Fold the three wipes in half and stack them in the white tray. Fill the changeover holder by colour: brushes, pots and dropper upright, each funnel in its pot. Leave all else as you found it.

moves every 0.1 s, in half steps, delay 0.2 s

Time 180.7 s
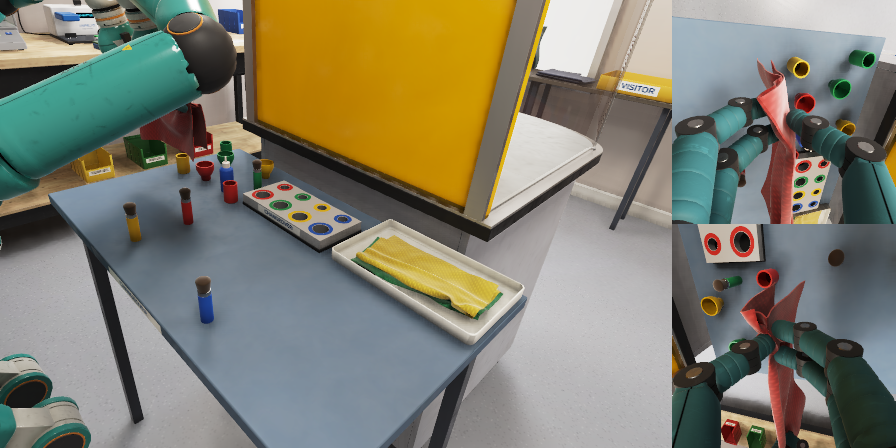C531 R431560460518597519434526430000t500484644i512498646m488499644e464526391 L401564492518597519566474570001t500511644i512487645m488498646e323521508

B500487500
B500485500
B500483500
B500481500
B500478500
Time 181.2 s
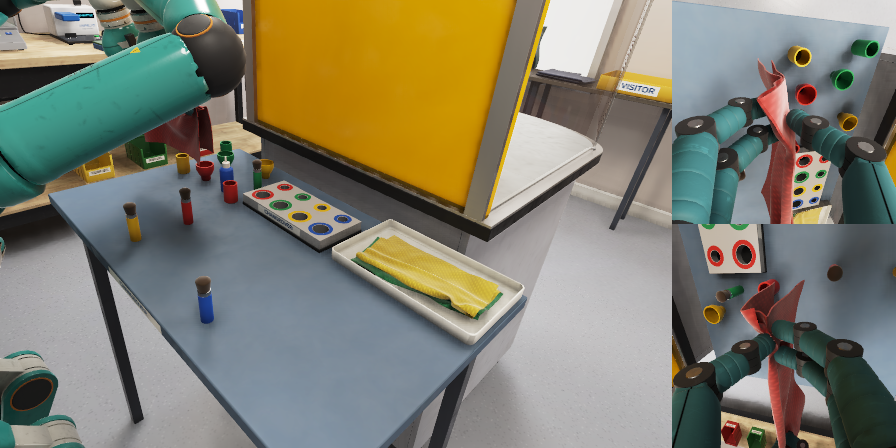C531 R437560455518597519434526430000t500484644i512498646m488499644e470526386 L406564487518597519567474570001t500511644i512487645m488498646e329521503

B500476500
B500474500
B500472500
B500470501
B500469501
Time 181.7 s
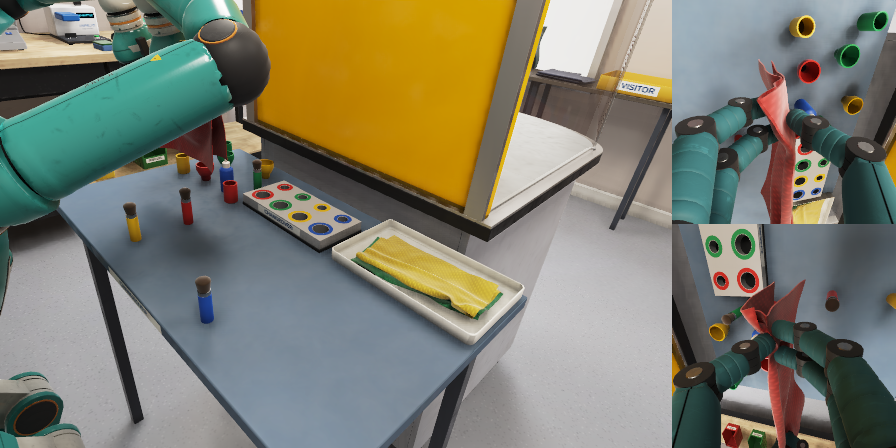C531 R445560447518597519434526430000t500484644i512498646m488499644e478526379 L414564479518597519567474570001t500511644i512487645m488498646e336521496

B500467500
B500466500
B500465500
B500463500
B500462500
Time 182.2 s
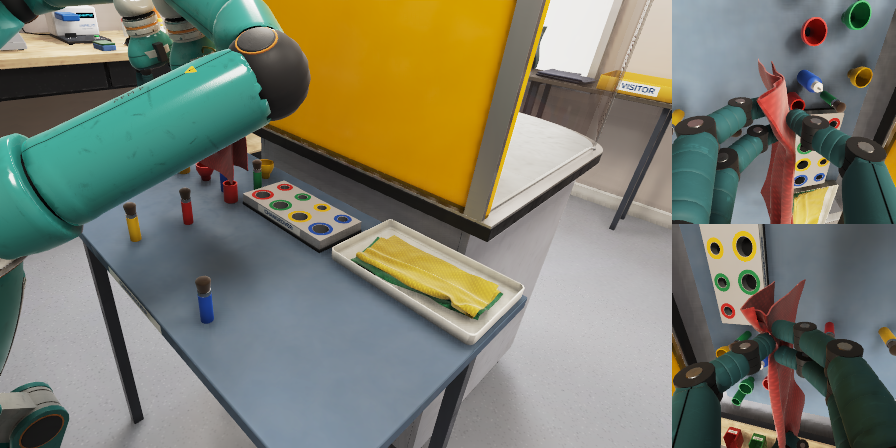C531 R457560435518597519434526430000t500484644i512498646m488499644e490526367 L427564467518597519566474570001t500511644i512487645m488498646e349521484

B500461500
B500462500
B500461500
B500460501
B500460501
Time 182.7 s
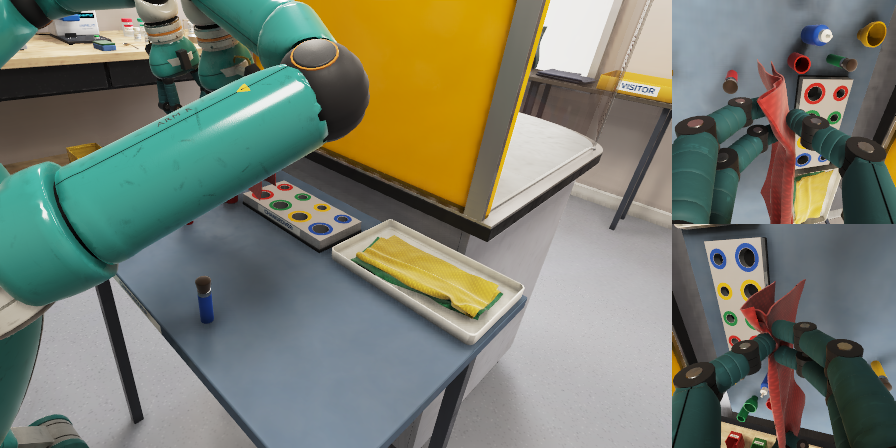C531 R474560420518597519434526430000t500484644i512498646m488499644e509526350 L443564452518597519566474570001t500511644i512487645m488498646e367521467

B500461500
B500461500
B500461500
B500461500
B500462500
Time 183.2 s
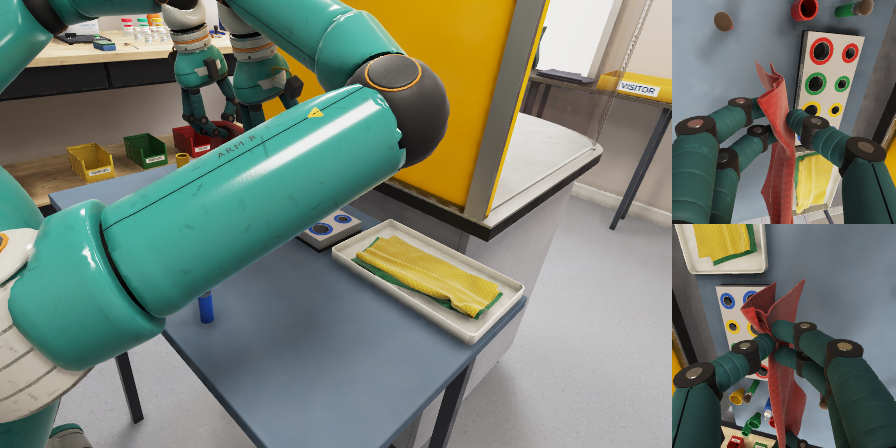C531 R490560405518597519434526430000t500484644i512498646m488499644e524526335 L459564437518597519566474570001t500511644i512487645m488498646e383521452

B500464500
B500465500
L498500501 B500465500
B500467500
B500468501
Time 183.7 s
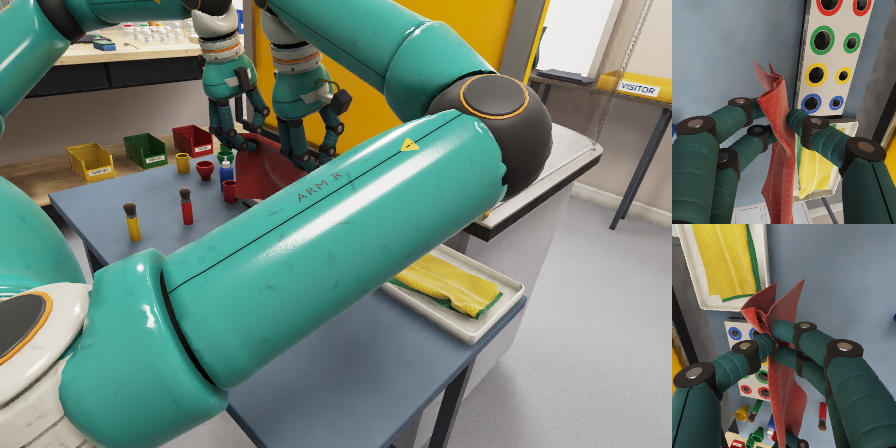C531 R503560393518597519434526430000t500484644i512498646m488499644e536526324 L472564424518597519566474570001t500511644i512487645m488498646e395521441

B500470501
B500472500
B500474500
B500476500
B500478500
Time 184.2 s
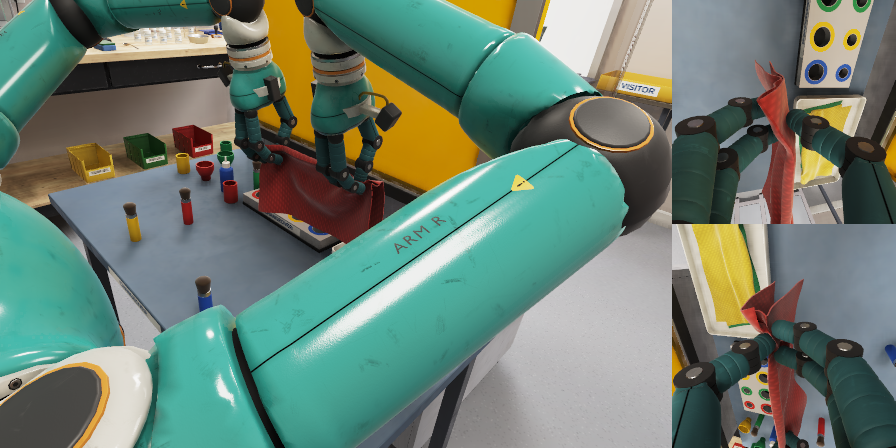C531 R516560381518597519434526430000t500484644i512498646m488499644e549526313 L485564413517597519566474570001t500511644i512487645m488498646e407521429

B500480500
B500482500
B500485500
B500487500
B500490500
